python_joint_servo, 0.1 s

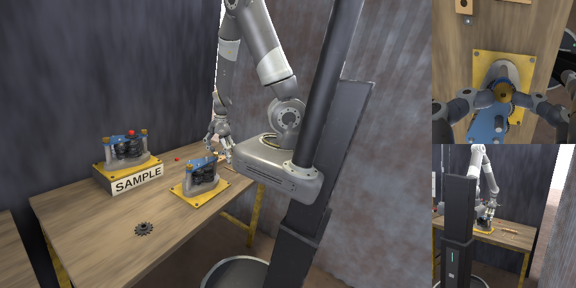R joints -27 26 -42 141 35 30 116, 390 -68 173, 0 0 -100, -100 -8 0, 22, tips 0 -25 158, 30 95 176, 0 21 160, -30 95 176. Torso joints 871. Base. Camera -159 665 589, 56 -74 -37, -77 -63 9
arm.servo_j([-0.479, 0.456, -0.730, 2.454, 0.620, 0.519, 2.032])
arm.gripper.move(0.022)
arm.move_thumb(0.000, -0.025, 0.158)
arm.move_index(0.030, 0.095, 0.176)
arm.move_middle(0.000, 0.021, 0.160)
arm.move_ring(-0.030, 0.095, 0.176)
torso.move(0.871)
base.move(0.000, 0.000, 0.000)

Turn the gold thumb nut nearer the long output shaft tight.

arm.servo_j([-0.375, 0.423, -0.618, 2.449, 0.502, 0.485, 1.697])
arm.gripper.move(0.028)
arm.move_thumb(0.000, -0.027, 0.158)
arm.move_index(0.030, 0.100, 0.174)
arm.move_middle(0.000, 0.023, 0.160)
arm.move_ring(-0.030, 0.100, 0.174)
